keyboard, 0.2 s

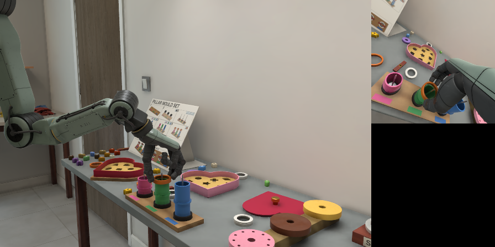R -76 347 1034, -1 100 1, 87 0 49, 52, tips 19 19 149, 31 90 150, 8 91 149, -14 51 67. Base. Camera 1262, 0 17 98, 100 1 0

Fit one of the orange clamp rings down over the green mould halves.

> thumb 0 -2 0 index 0 1 -1 middle 0 2 0
